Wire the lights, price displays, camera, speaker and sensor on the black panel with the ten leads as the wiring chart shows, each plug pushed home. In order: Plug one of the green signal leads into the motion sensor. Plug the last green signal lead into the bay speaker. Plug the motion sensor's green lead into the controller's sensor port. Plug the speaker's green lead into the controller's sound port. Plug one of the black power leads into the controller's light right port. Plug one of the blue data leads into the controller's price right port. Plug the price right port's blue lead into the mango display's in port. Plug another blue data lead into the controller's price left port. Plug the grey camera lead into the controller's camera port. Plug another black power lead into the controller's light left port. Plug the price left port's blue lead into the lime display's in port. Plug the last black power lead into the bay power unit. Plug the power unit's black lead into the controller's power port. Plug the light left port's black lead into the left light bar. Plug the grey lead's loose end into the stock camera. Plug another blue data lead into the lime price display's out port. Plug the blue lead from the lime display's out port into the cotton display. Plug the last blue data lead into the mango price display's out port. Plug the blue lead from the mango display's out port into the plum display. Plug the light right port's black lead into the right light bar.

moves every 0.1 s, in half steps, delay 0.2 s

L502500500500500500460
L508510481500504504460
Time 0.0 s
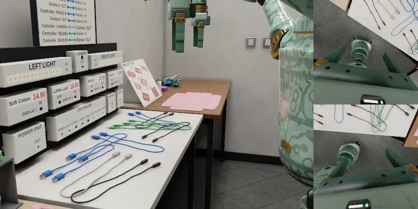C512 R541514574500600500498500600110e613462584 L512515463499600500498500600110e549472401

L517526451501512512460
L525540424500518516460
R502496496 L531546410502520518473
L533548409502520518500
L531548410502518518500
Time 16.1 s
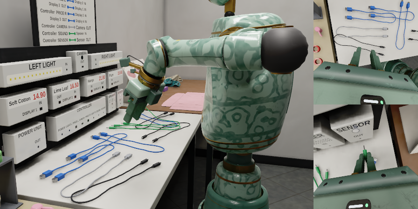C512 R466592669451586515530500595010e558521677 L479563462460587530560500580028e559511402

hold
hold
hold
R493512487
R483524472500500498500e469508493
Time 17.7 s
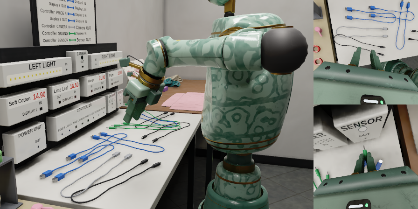C512 R461597665452586516531499595010e552524675 L479563462460587530559500580028e559511402

R493500509
R491500509
R491498507
R491498507
R489498505
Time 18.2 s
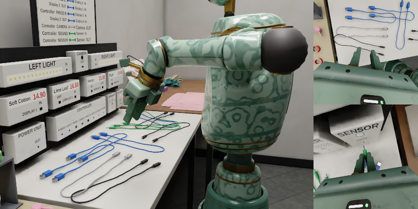C512 R459597667452586516531500595010e551524675 L479563462460587530559500580028e559511402

R490500503
R490500503
R490498503
R485500505500502502500
R485502507
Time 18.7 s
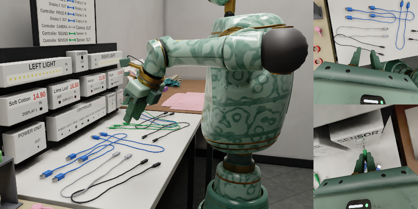C512 R457597668452586516530500595010e549524674 L479563462460587530560500580028e559511402

R485502507
R485500507
R481500508
R479502508
R479502508
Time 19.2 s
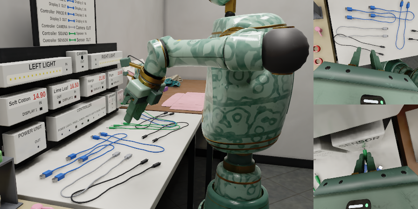C512 R455596669452587515531500595010e547525673 L479563462460587530560500580028e559511402

R479500510
R475500512
R496504502500500500500
R496502502502500504500
R496502502
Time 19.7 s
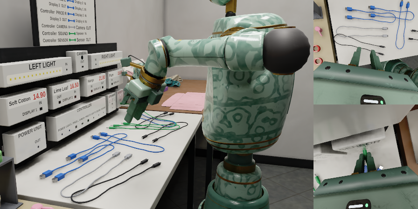C512 R454597669454587515531500595010e545525673 L480563462460587530560500580028e559511402

hold
hold
hold
R500500500500500500500
hold
hold
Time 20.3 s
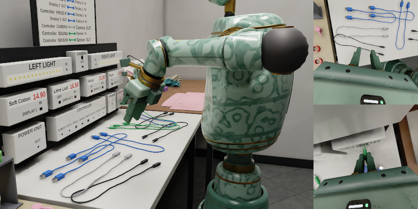C512 R454597669453587515531500595010e546525673 L479563462460587530559500580028e559511402

hold
hold
R500500500500500500518
hold
hold
R500500500
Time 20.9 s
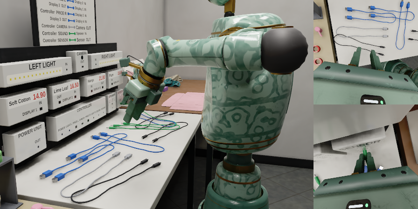C512 R454597669453587515531500595018e546525673 L479563462460587530559500580028e559511402

R508488499502500502500
R520466496502500504500
R528444481500496502500
R530436455500490500500
R519444429500486500500
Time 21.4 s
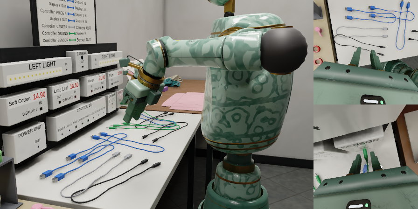C512 R456594669452586516531500595028e549524674 L479563462460587530560500580028e559511402

R505462408500484500500
R492482395500482500500
R485496388500482500500
R482508390500484498500e440512476
R480520392500484498500e433512469
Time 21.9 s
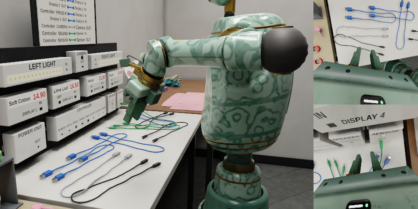C512 R459582649450586510519500598028e549521675 L479563462460587530559500580028e559511402

R479532400500486500500
R479542402500486502500
R482552414500488500500
R485560426500490500500
R489560447498492500500
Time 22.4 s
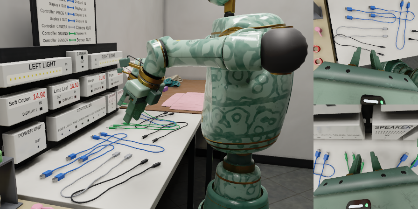C512 R452590619450586503504499600028e529528664 L479563462460587530559500580028e559511402

R495554465
R498540482
hold
hold
hold
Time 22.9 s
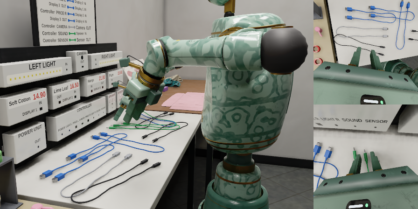C512 R450604609450587500500499600028e524535658 L479563462460587530559500580028e559511402

hold
R502500500
R504502498500502500500
R508504499
R510506497500502500500
R510506499500502500500
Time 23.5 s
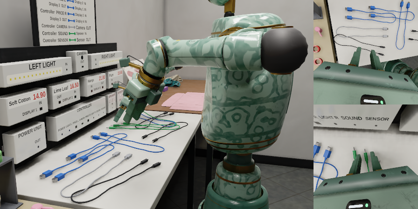C512 R450604608450587501501500600028e525536658 L479563462460587530559500580028e559511402

R506508499
R502510500
R500510498
R500510498
R500510500
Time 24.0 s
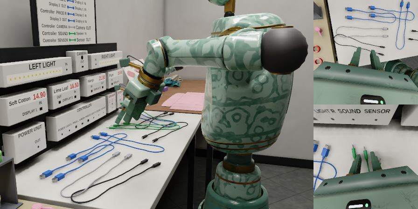C512 R452607608450587501502499600028e525537658 L479563462460587530559500580028e559511402

R502510500
R502510500
R500510500
R500508502
R500508500
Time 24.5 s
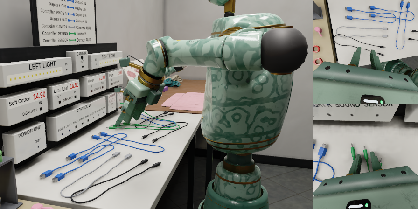C512 R452610608450587501502499600028e525539657 L479563462460587530559500580028e559511402

R500506500
R500508500
R500500500
hold
hold
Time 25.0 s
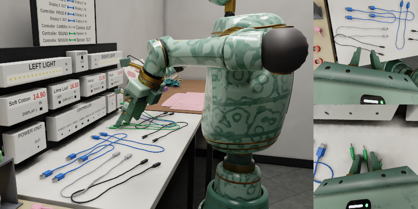C512 R452611608450586501502499600027e525539657 L479563462460587530560500580028e559511402

hold
hold
hold
R500500500500500500472
hold
hold
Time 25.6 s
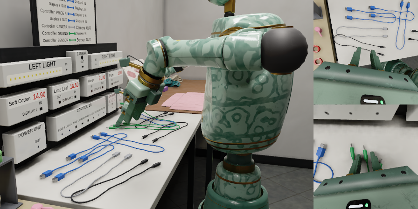C512 R452611608450587501501499600027e525539657 L479563462460587530559500580028e559511402

hold
R500494500
R502480500
R502462500
R500450502
R500450500
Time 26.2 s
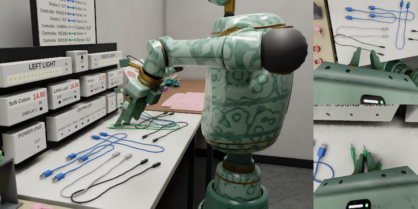C512 R452609608450587501501499600009e525539657 L479563462460587530559500580028e559511402

R500470500
hold
hold
R505472515500506500500
R511448531500512500500
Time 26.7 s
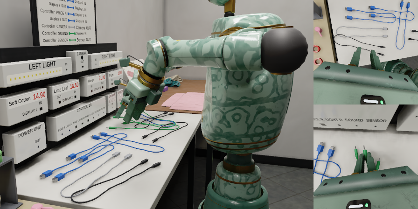C512 R452600608450587501501500600009e525535659 L479563462460587530559500580028e559511402

R519442552498518500500
R523456571500524500500
R520480582500526500500
R514504586500526498500e538484526
R501522576498522498500
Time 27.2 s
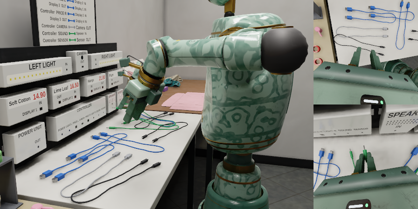C512 R455590618450587507514500599009e531529665 L479563462460587530560500580028e559511402

R488530561500516500500
R482534544
R479530528500504500500
R487518513
hold
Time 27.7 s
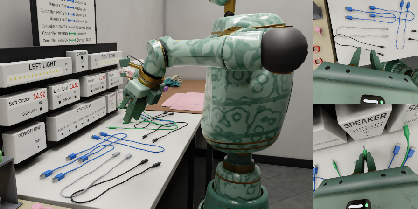C512 R455595636453587515530500595009e537529668 L479563462460587530559500580028e559511402

hold
hold
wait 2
R500498502
R497498508
R495498510
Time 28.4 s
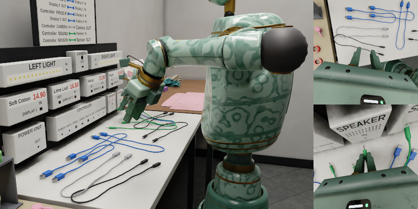C512 R453598638453587515531500595009e536530668 L479563462460587530559500580028e559511402

R495498510
R493498509
R493498509
R493498509500498500500
R491498507
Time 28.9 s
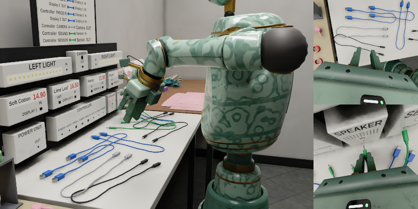C512 R452597640453587515531500595009e536530668 L479563462460587530559500580028e559511402

R489498505
R490498503
R490498503
R488498503502500500500
R484498504
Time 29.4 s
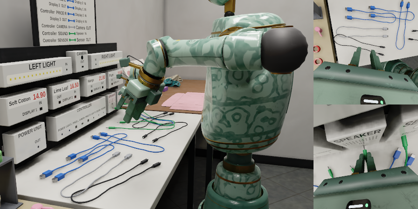C512 R450597642453587514530500595010e535529667 L479563462460587530560500580028e559511402

R479500506
R475500510
R471500511
R496502502500500500500
R498498500502502504500
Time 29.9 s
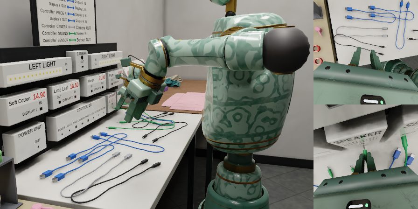C512 R450597642455588514530500595010e534530666 L480563462460587530560500580028e559511402

hold
hold
hold
hold
R519500486500500504500
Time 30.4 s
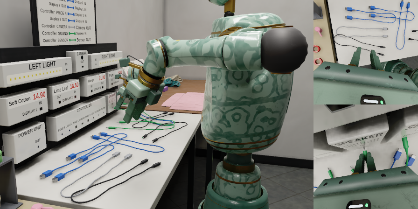C512 R448597642454588515531499595010e534530666 L479563462460587530559500580028e559511402

R535502473
R528500479
hold
hold
hold
